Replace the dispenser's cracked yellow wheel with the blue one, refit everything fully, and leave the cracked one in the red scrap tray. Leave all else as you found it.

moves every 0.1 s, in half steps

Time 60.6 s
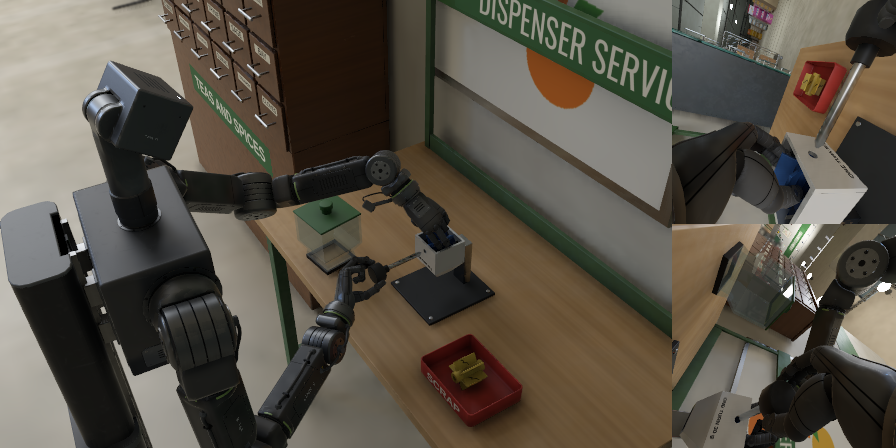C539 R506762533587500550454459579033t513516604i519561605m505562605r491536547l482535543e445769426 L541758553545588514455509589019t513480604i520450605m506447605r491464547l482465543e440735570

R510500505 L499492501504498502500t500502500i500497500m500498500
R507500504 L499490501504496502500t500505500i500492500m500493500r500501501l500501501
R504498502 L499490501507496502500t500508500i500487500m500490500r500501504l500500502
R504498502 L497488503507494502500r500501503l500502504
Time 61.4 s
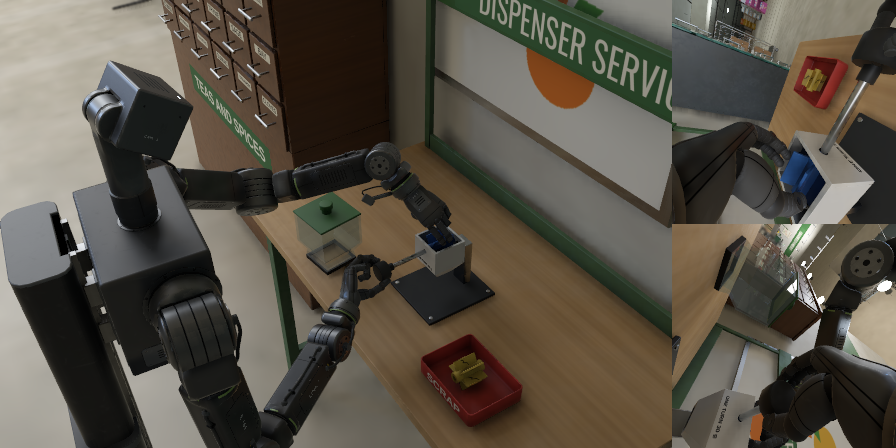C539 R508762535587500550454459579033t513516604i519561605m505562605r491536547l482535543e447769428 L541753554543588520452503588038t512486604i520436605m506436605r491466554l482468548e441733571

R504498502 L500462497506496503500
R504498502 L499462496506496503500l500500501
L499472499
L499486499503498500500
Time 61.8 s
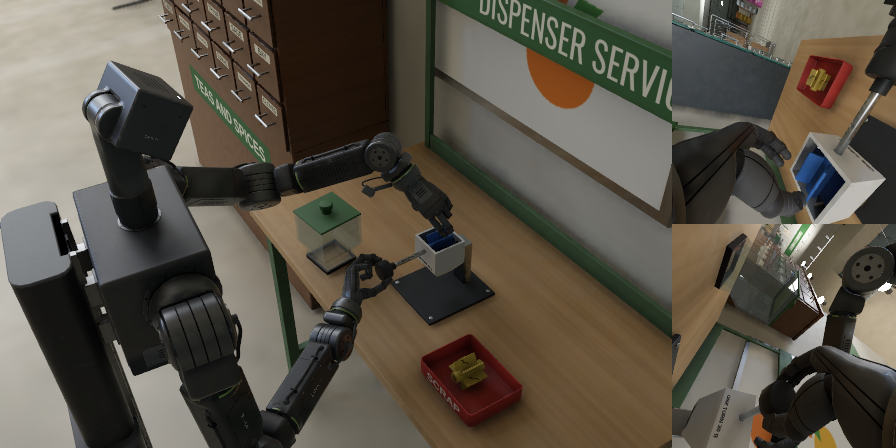C539 R509762535587500550454459579033t513516604i519561605m505562605r491536547l482535543e448769428 L541747554541588524450500587037t513486604i520436605m506436605r491466555l482468550e443730572

hold
hold
L497498497
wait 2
R504498502
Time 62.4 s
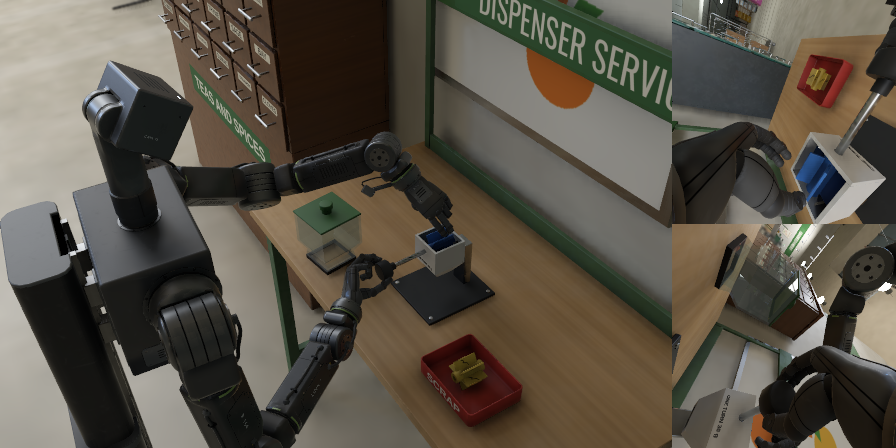C539 R509762535587500550454459579033t513516604i519561605m505562605r491536547l482535543e448769428 L540747554541588524450500586037t513486604i520436605m506436605r491466555l482468550e443730572

R511498506
R519498509
R526498514
R536498518
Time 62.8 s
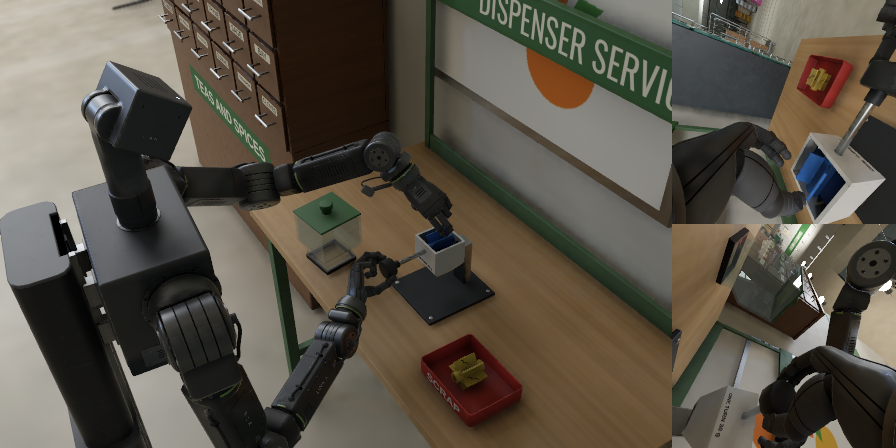C539 R512762537587500550454459579033t513516604i519561605m505562605r491536547l482535543e450768430 L540747554541588524450500586037t513486604i520436605m506436605r491466555l482468550e443730572

R546498526
R554498529
R554498529
R547498524
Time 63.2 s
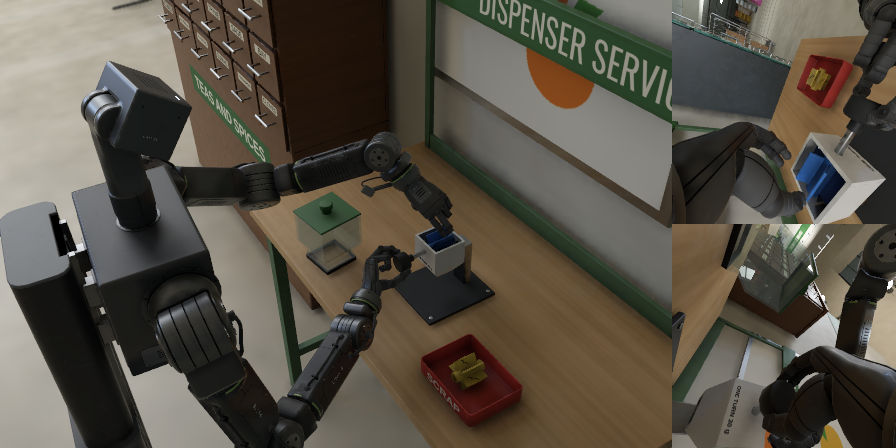C539 R520762542587500550454459579033t513516604i519561605m505562605r491536547l482535543e457767435 L540747554541588524450500586037t513486604i520436605m506436605r491466555l482468550e443730572

R539498521
R532498517
R531498515
R529498514
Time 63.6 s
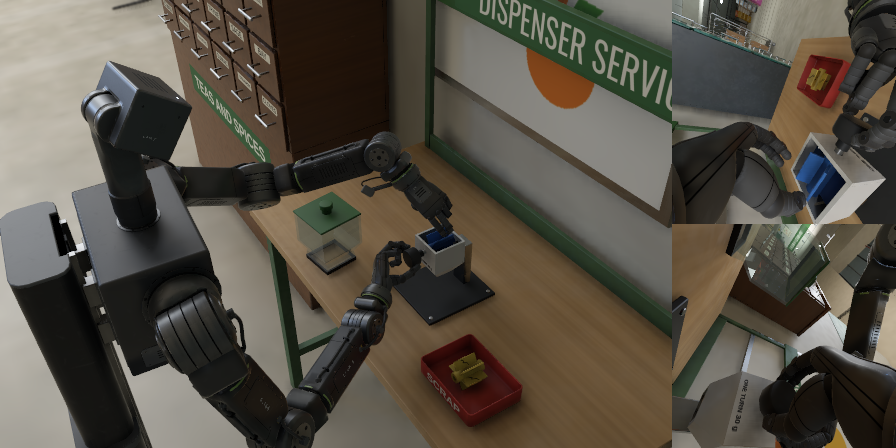C539 R525762545587500550454459579033t513516604i519561605m505562605r491536547l482535543e462765439 L540747554541588524450500586037t513486604i520436605m506436605r491466555l482468550e443730572

R525498512
R519498509
hold
hold
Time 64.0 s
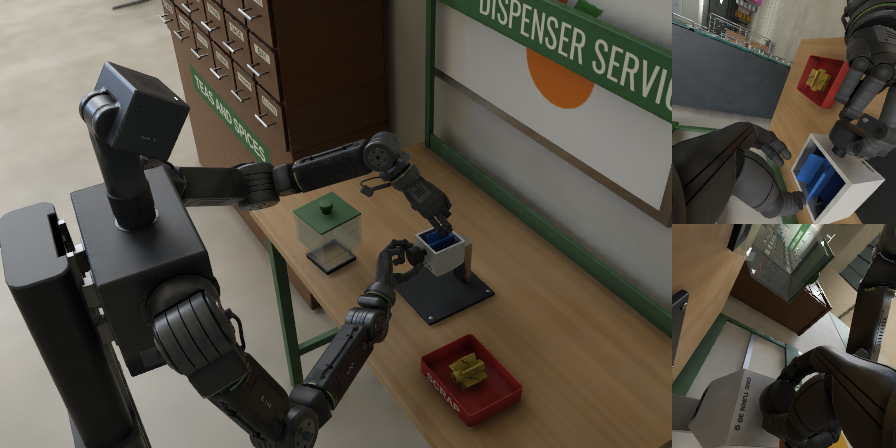C539 R527762546587500550454459579033t513515604i519561605m505562604r491536547l482535543e463765440 L540747553542588524450500586037t513486604i520436605m506436605r491466555l482468550e443730572

hold
R511500503t502523494i499489498m500489497
Rt501508499i500496499m500496499
R510500502t500499500i500501500m500501500
Rt500499500i500501500m500501500
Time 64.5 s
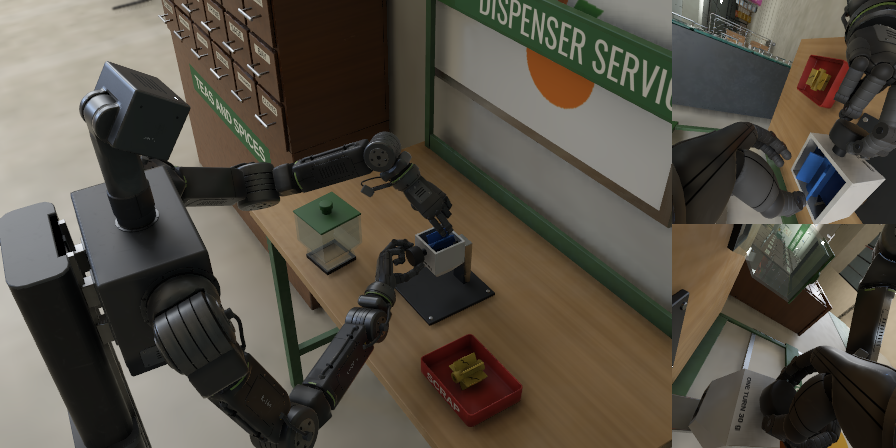C539 R527762546587500550454459579035t513514604i520562605m505563604r491536547l482535543e464765440 L540747554541588524450500586037t513486604i520436605m506436605r491466555l482468550e443730572

R506500500t500498500i500502500m500502500
R497498497t500498500i500502500m500501500 L499498499
R483498488t500494500i500505500m500505500r500499501l500499501
R469498482t500490500i500511500m500512500r500499504
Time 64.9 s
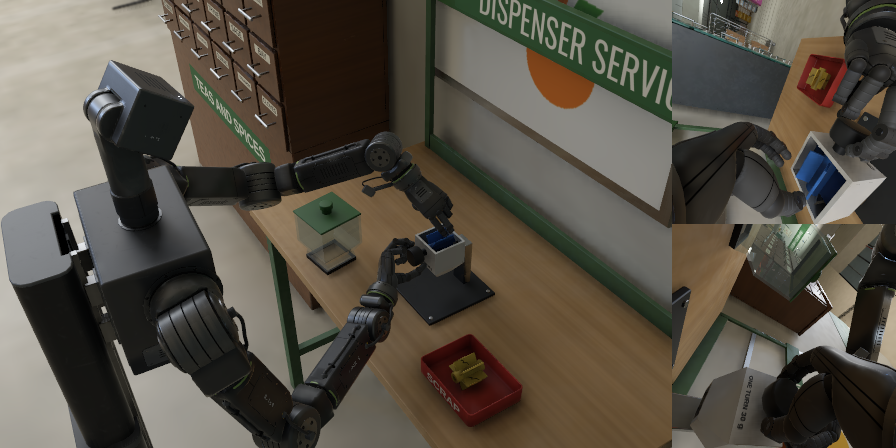C539 R527762546587500550454460579041t513511604i520565605m505566605r491536547l482535543e463765440 L541747554541588524450500586037t513486604i520436605m506436605r491466555l482468550e443730572

R463498477t500487500i500515500m500516500r500499503l500499503
R464498479t500485500i500517500m500518500r500499506
R475500485t500485499i500512500m500514501l501499505
hold
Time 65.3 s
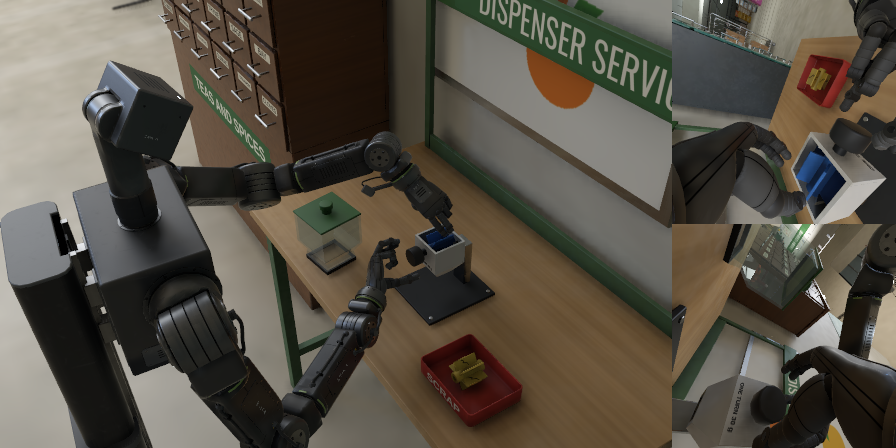C539 R521762542587501550454459579078t513494604i520585605m505586605r492534553l482534546e458766436 L540747554541588524450500586037t513486604i520436605m506436605r491466555l482468550e443730572

Ri500504499r500500502l500500503
R499498499l500500501
Rr500500501l500500501
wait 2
R493500501501498513500 L485498514489492502500t500506500i500494500m500494500
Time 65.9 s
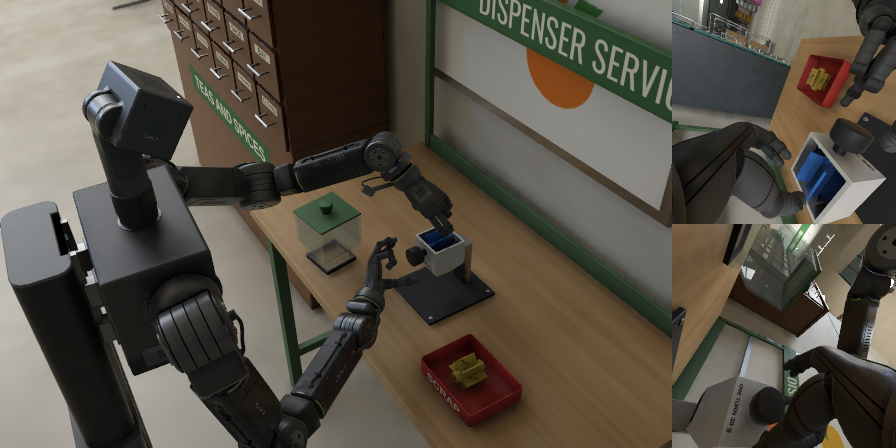C539 R521762542587500550454459579080t512489603i520589604m505589606r492534555l482533549e458767436 L541747554541588524450500586037t513486604i520436605m506436605r491466555l482468550e443730572

R488502505502494526500 L472496532477484505500t500511500i500489500m500488500
R483504511504492537500 L462496544470478506500t500516500i500484500m500484500
R481504512506490541500 L459496547469478507500t500518499i500482500m500482500
R480504511506488544500 L459498547469476507500t500516499i500488500m499485500
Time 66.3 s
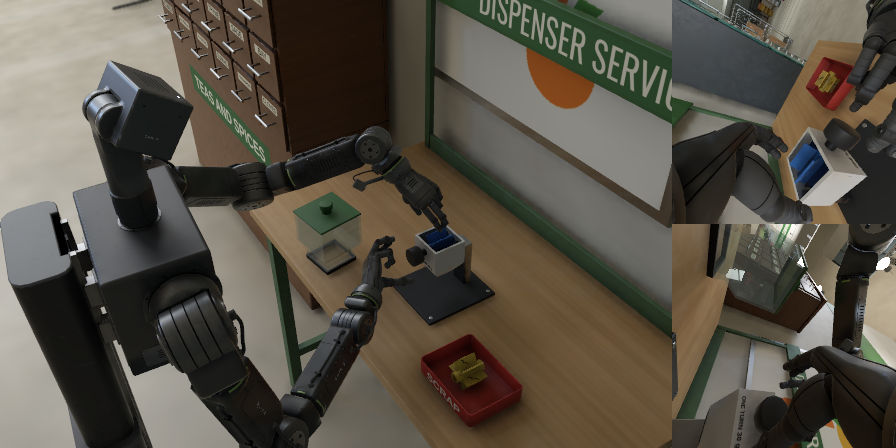C539 R518763544583515554460450577080t513489603i520589604m505589606r492534555l482533549e459766435 L535747560536592515440511579069t512501605i520419605m506420605r491466555l482468550e437732575

R481506509504488545500 L459498547469476507500
R481506509504488545500 L460500545469476507500i500497499
R483506511504490545500 L459498547467476506500
R481504512504490545500 L459498547467476506500
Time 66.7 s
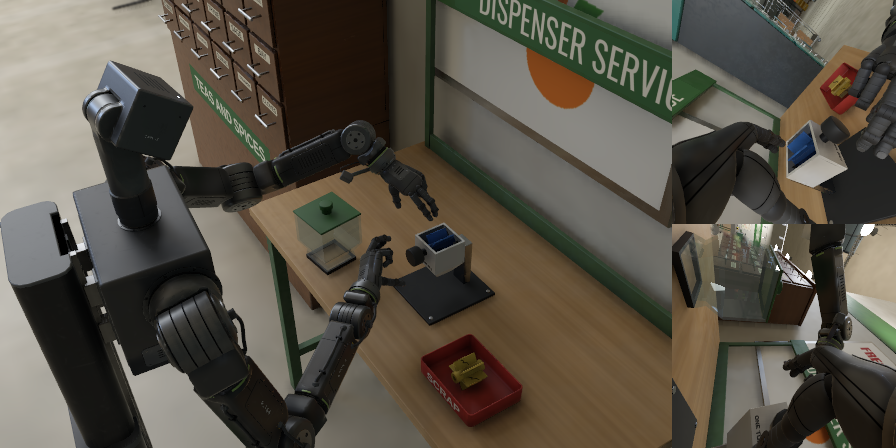C539 R515765546572536560470438573080t513489603i520589604m505589606r492534555l482533549e462766434 L528747568532595501429523566081t512511603i520412605m505411605r491466555l482468550e430735579

R483504511504488545500 L459498547469476507500
R481506509504488545500 L459498547469476507500
R483506511504488545500 L459498544469476507500
R483506511504488545500 L459498544469476507500
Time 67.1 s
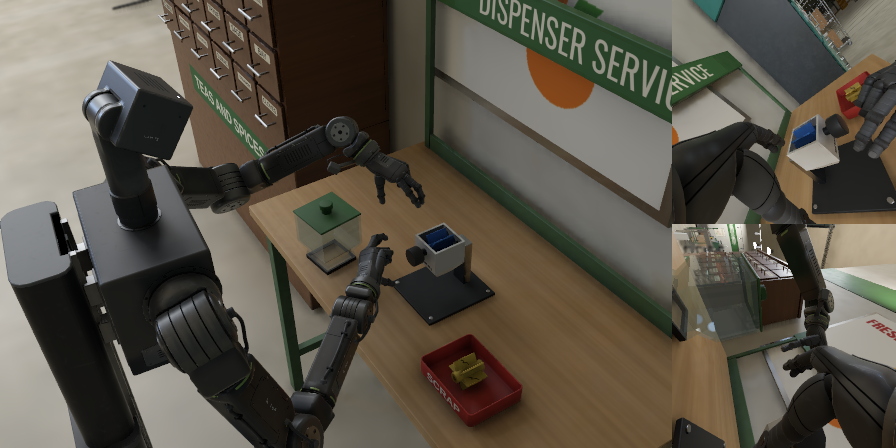C539 R511767548555552565484430570080t513489603i520589604m505589606r492534555l482533549e466764434 L520747576529595487419531550081t512511603i520411604m505411605r491466555l482468550e422737581

R483506514504488545500 L459498544469478507500
R483506514503490547500 L459498547467478506500
R484504515501490545500 L459500547467476506500
R482504516501488545500 L459500547469476507500
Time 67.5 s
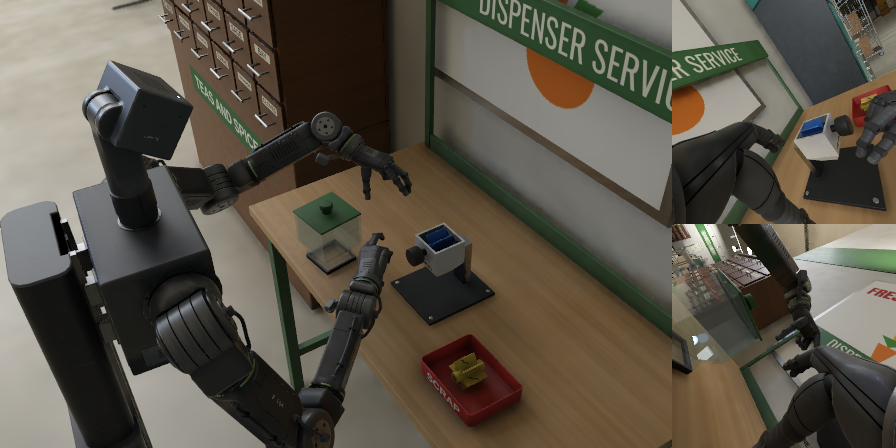C539 R508769552534564569500427568080t513489603i520589604m505589606r492534555l482533549e471762435 L513746584528592472412536531081t512511603i520411604m505411605r491466555l482468550e415738583

R482502516503488544500 L457500545469476507500
R481504518501488545500e535482514 L459498544469476507500
R481502521500488547500e533480518 L459500544469476507500
R481498526498488545500 L459500544469476507500
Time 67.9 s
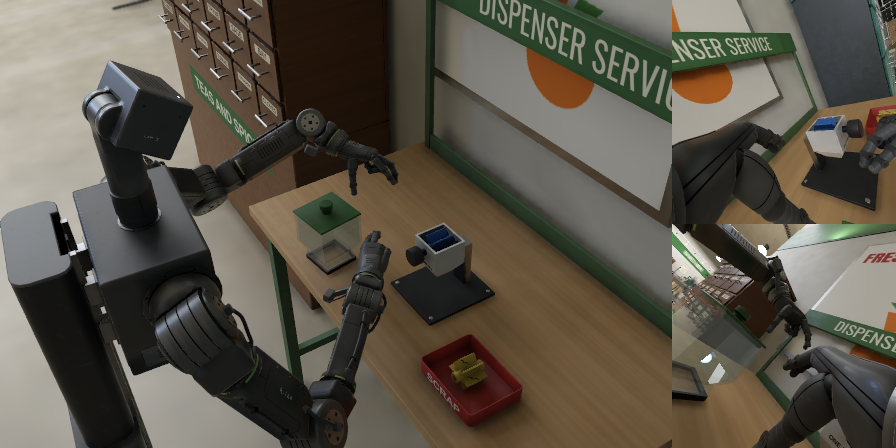C539 R504770555510570571515429568080t513489603i520589604m505589606r492534555l482533549e477759437 L506746592530586458408537510081t512511603i520411604m505411605r491466555l482468550e408739584

R479496530496486545500 L459500544469476507500
R481496529494488544500 L457502542469478507500
R482496528494490544500 L458502540469478507500
R484496523496496545500 L458504537469478507500
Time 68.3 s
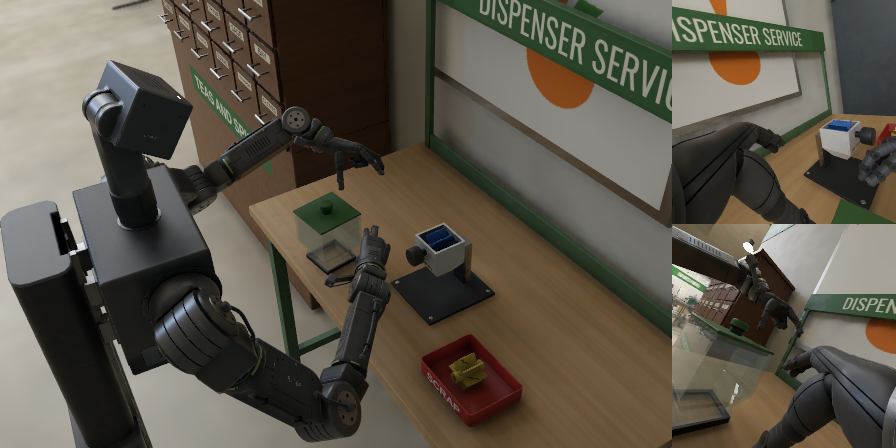C539 R500770561486572568529437572080t513489603i520589604m505589606r492534555l482533549e482755442 L499747600533578447406533490081t512511603i520411604m505411605r491466555l482468550e402740585

R488496519497498547500 L459504535466478507500
R490496515497502547500 L459508535466478507500
R492498512497504547500 L459510533466478507500
R493500510497506547500 L461510528467478509500
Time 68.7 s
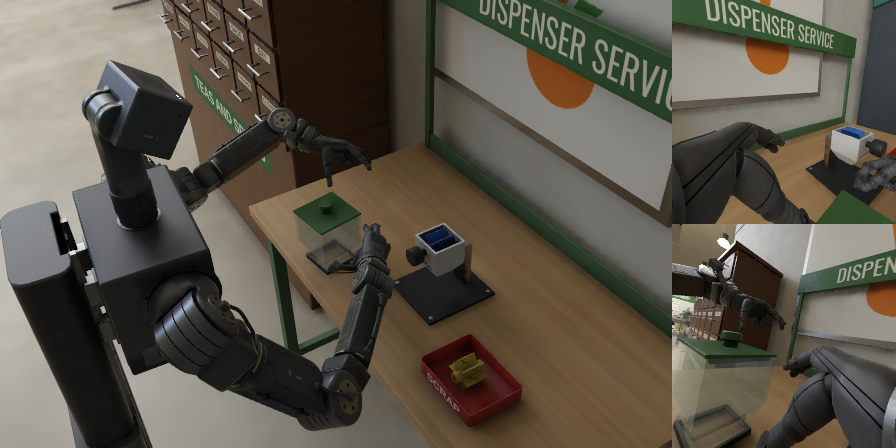C539 R497769564466566567545449573080t513489603i520589604m505589606r492534555l482533549e482754446 L492748606538567436407524471081t512511603i520411604m505411605r491466555l482468550e396741584

R496502507497508547500 L460512524467480509500
R497502506498508545500 L460514521467480509500
R496502504498508545500 L461518520466482507500
R497502503498510545500 L461520517466482507500
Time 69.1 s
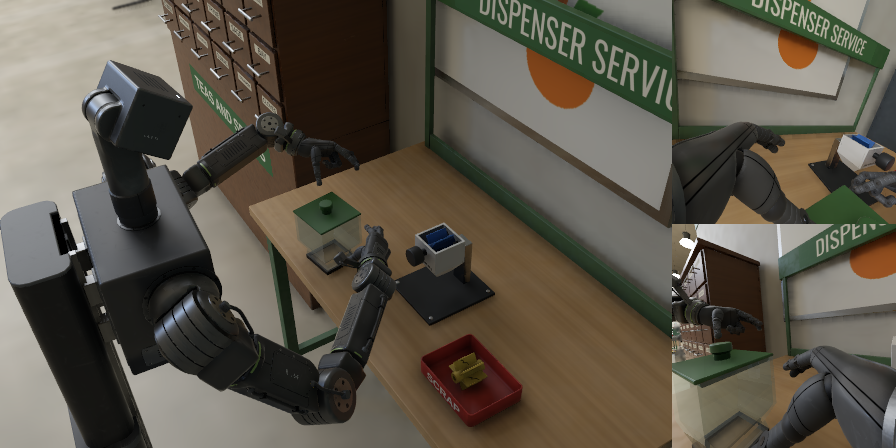C539 R496769566452556568561466572080t513489603i520589604m505589606r492534555l482533549e480755449 L485750610543555429411512456081t512511603i520411604m505411605r491466555l482468550e390742583

R497502503497510544500 L463522513466482507500
R497502503497512544500 L463522507464482509500
R496502501497512544500 L463524504464484509500
R497504500498512545500 L463528502464484509500
